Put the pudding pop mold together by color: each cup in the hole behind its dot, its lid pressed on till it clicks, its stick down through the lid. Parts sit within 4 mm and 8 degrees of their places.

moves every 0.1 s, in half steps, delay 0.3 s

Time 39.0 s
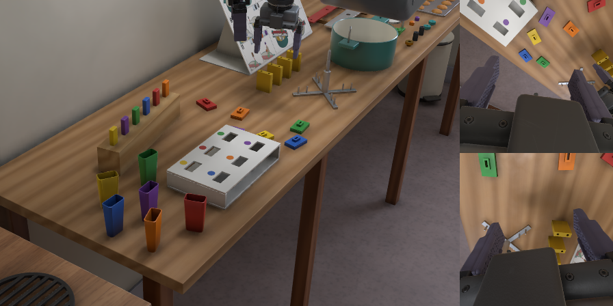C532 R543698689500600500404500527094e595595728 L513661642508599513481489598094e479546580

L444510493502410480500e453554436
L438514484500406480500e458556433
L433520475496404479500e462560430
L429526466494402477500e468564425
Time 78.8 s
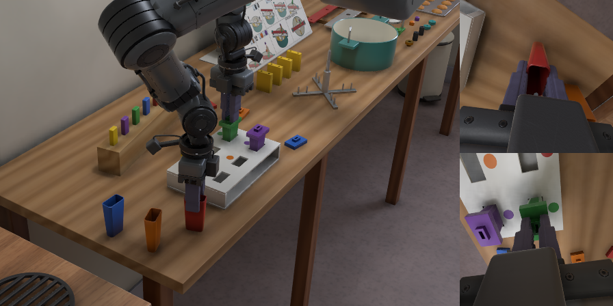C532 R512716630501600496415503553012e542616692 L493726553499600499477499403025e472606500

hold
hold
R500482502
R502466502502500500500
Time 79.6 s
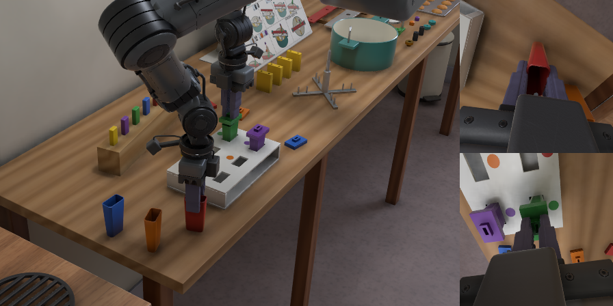C532 R512711630500600497415502553012e542613693 L493726553499600499477499403025e472606500

hold
hold
R500516500499502506500
R500532500500502510500
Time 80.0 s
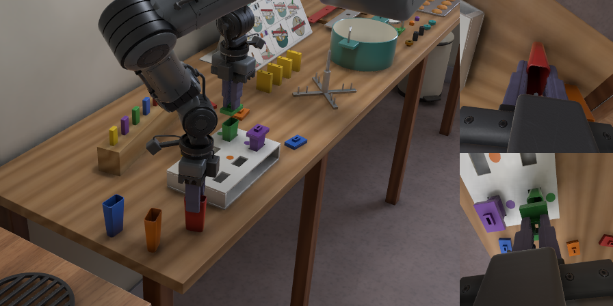C532 R512707631500600500415500553012e541612693 L493726553499600499477499403025e472606500

R504528501502500513500
R502518500500500512500
R502514502499500514500e512504510
R504512501499500514500
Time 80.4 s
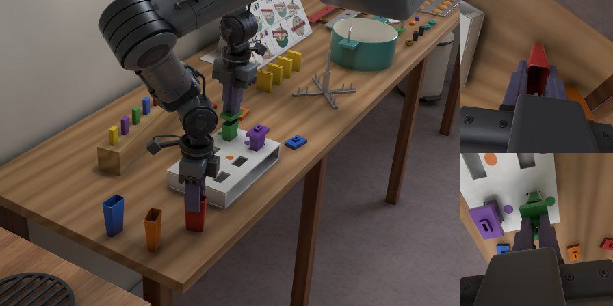C532 R513712631494600500416495553012e543614694 L493726553499600499477499403025e472606500

R502508498500500508500
R500506500
hold
R496502499
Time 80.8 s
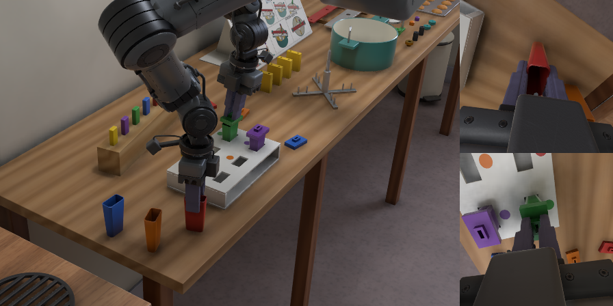C532 R513715631485599500416487553012e545616696 L493726553499600499477499403025e472606500

R494500499
R494500499
R496502499500500498500
R498504500499500494500
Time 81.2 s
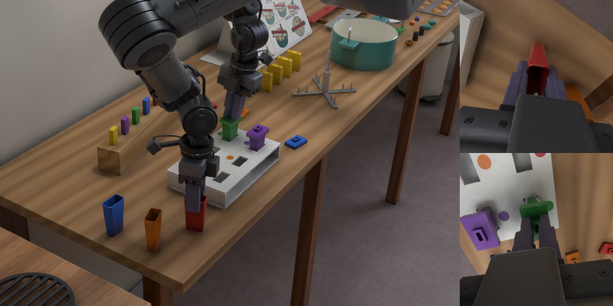C532 R512715631485599500416487553012e545616695 L493726553499600499477499403025e472606500

R498504500498500487500
R498506500501500484500
R500508500501500484500
R502510500500500488500
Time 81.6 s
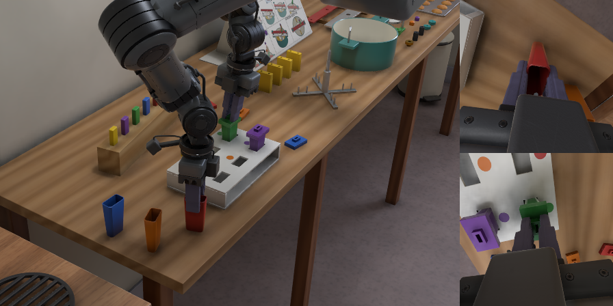C532 R512715631490600499416492553012e544616694 L493726553499600499477499403025e472606500

R502518502501500492500
R504526503
R504534503
R504540503
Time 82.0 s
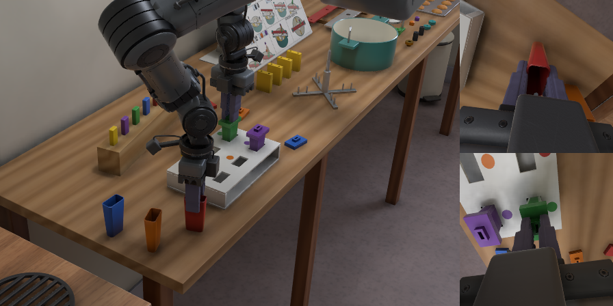C532 R512716631500600498415501553012e542616691 L493726553499600499477499403025e472606500

R502530500
hold
hold
R504516501 L507480505500494500500
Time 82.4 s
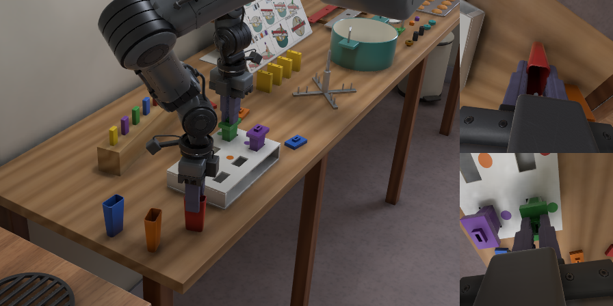C532 R512717631501600500415501553012e542616690 L493726553499600499477499403025e472606500

R504502501500500502518 L515460517500488500500
R502500500500500502500 L522450537500478500500
L529446552500468500500
L532450559500464500500
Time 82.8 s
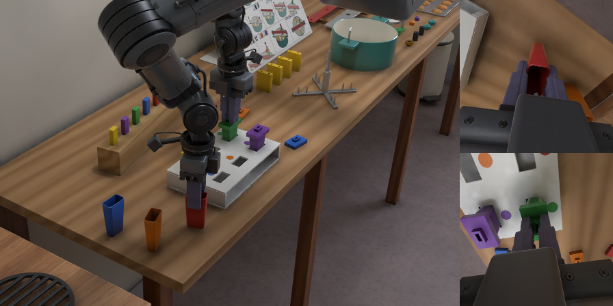C532 R512717631500600500415501553012e542617690 L495721555499600500482499402025e472605500

L533460559500464500500
L531476561500464500500e479514577
R500498500 L529492561500464500500
R499482508500496500500 L525500564500464500500
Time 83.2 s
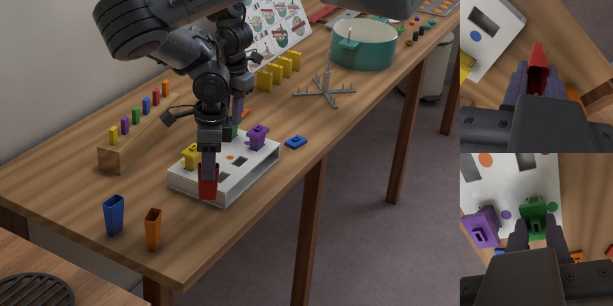C532 R512717631500600500415500553030e542617691 L501711567499600500507500400025e468606510

R496466520500490500500 L525502564500464498500
R489476539500480500500 L520502565500464498500
R486496552500468500500e509472528 L516502564500462500500
R486510562500464500500e511474529 L512502567500462500500
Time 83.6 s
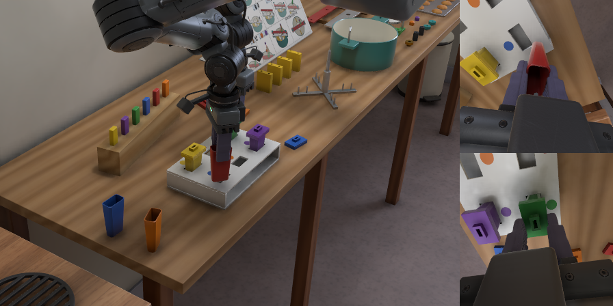C532 R512713633500600500413500550030e542614693 L507710581500600500534500406025e465611527

R484514564500464500500 L505500568500464500500
R484516564500464500500 L496500566500464500500e505502560
R484518564500464500500 L486502564500464500500e500484563
R484518562500464500500 L474502560500464500500e500484551
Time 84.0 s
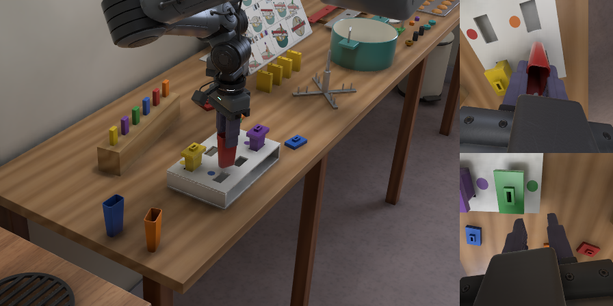C532 R508714646500600500403500526030e545609699 L510710596500600500560500420025e467616542

R486518564500464502500 L468502553500466500500e504494533
R484518564500464502500 L468502539500474500500
R484518562500464500500 L475500526500482500500
R484516560500464500500 L486500512500490500500
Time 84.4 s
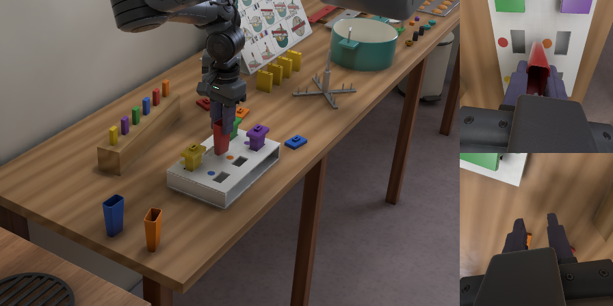C532 R505718660500600500400500498030e547605703 L505710610500600500579500439025e467613553

R484516562500464500500
R486518564500464500500
R484518564500464502500 L500500500
R484518562500464502500e506508503
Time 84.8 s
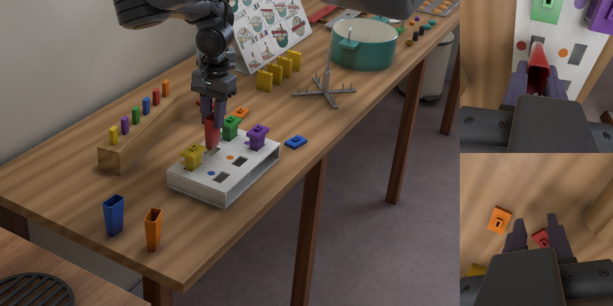C532 R501722675500600500405500470030e548604705 L501710613500600499585499447025e468613555

R486516561502464500500e502510498
R489514547502472500500
R490508533500480500500
R497506518
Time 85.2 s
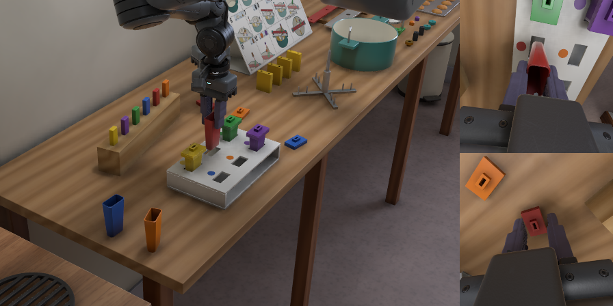C532 R498726689500600500417500445030e549604705 L501710613500600500584500446025e468613555

hold
hold
hold
L500508500500498500500
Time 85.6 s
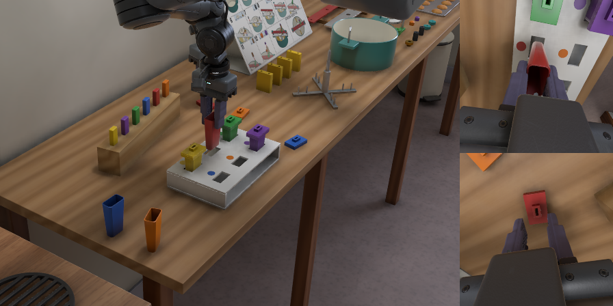C532 R497727693500600500422500438030e548605704 L501710613500600500584500446025e468613555

R500502500 L498516500
R500522500500504500500 L500528500502498500500
R498540498500506500500 L500536500
R501544496500504500500 L500540498500500500500
R500538500 L500540500
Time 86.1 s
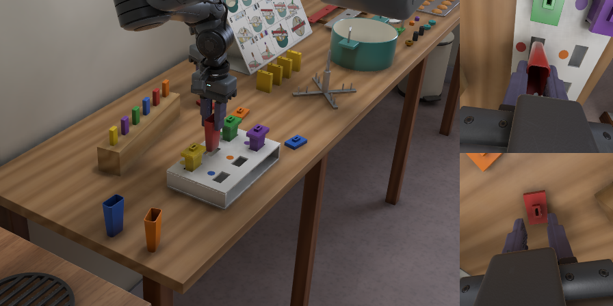C532 R497728694500600500421500438030e548606703 L501713613500600500585500447025e468615554

R500528502 L500532502
R500518500 L500522500
R500508500 L500512500
hold
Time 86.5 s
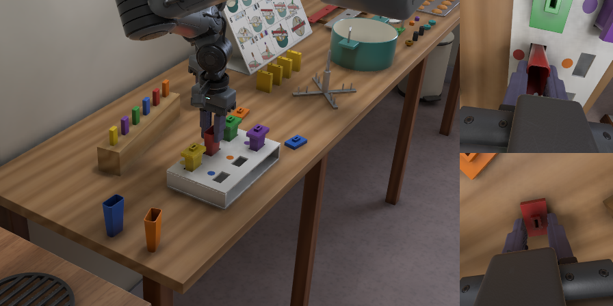C532 R497737693500600500420500440030e547613699 L501722613500600500585500448025e471620555

hold
R500502500500500500470 L500500500500500500519
hold
hold
hold
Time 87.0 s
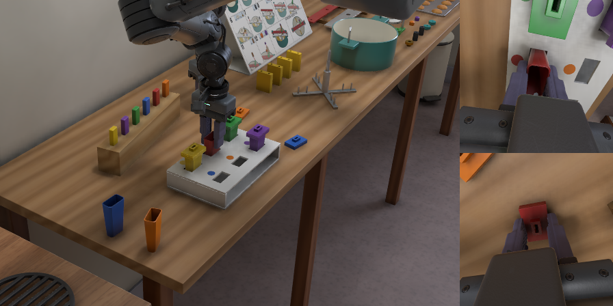C532 R497739693500600500420500440030e547614698 L501724613500600500585500448025e471620555

hold
hold
hold
hold
hold
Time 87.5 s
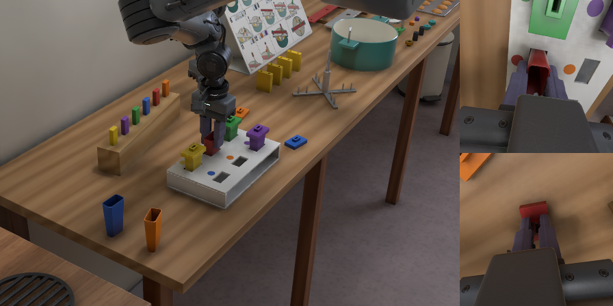C532 R497739693500600500420500440012e547614698 L501724613500600500585500448039e471620555

hold
R502486488500506500500 L498480498
R503470472500512500500 L496460491
R501462451500522500500 L484454464500498500500
R503464429500530500500 L476458434500494500500e474466436
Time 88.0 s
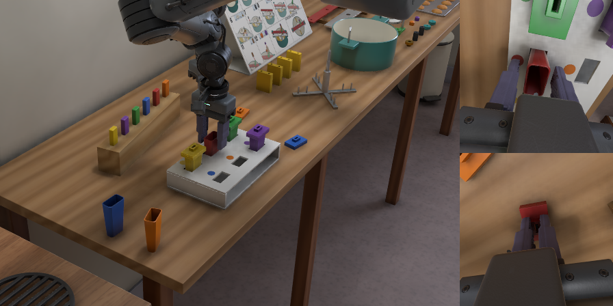C532 R497738692500600500419500442012e547613699 L501722613500600500585500447044e471620554

R504468417500534500500 L469472415500492500500e477466418
R504466417500534500500 L466484410500494500500
R506466418498534500500 L465494408500494500500
R506468418498534500500e486500487 L465500406498492500500
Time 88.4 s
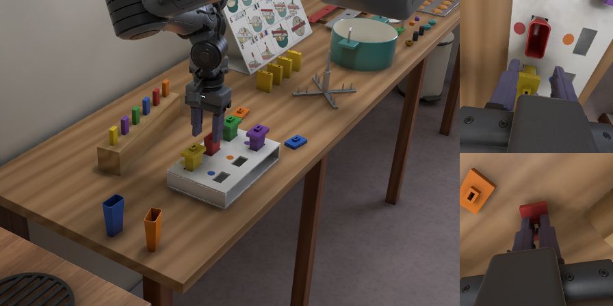C532 R498729678500600500408500460012e548610701 L496713600500600500587500451044e465613541

R505468420500536498500e481500480 L467504406498492500500
R503468419500536500500e484506479 L465504408500494500500
R505468420500534500500e484508477 L465504408500494500500
R507470420500534498500e481508472 L465504406500492500500
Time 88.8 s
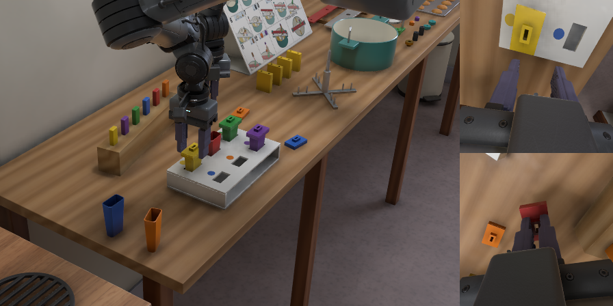C532 R499722660500600500401500486012e545610699 L488713580500600500590500456044e466608519

R505468420500536498500e476508465 L465504408500492500500
R504470417500536500500 L465504406500494500500
R505476420500534500500 L465504408500494500500
R505480420498534500500 L468504412500492500500
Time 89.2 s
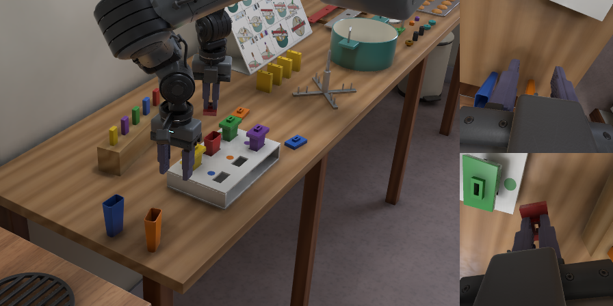C532 R500714641500600500401500513012e541612693 L481713559500600500592500461044e472601498

R505482422500534500500e469496449 L472502432500494500500
R504484425500534500500e459478445 L480502454500496500500
R501486439500528500500e466476453 L488500475
R504492458500518498500e482490468
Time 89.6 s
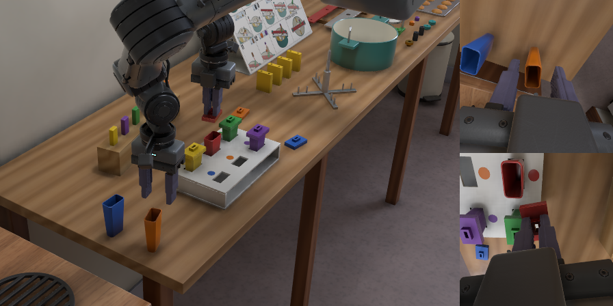C532 R501710623500600500408500539012e535614682 L474714540500600500594500465044e480596484

R502496480500510500500e493498484
hold
hold
hold
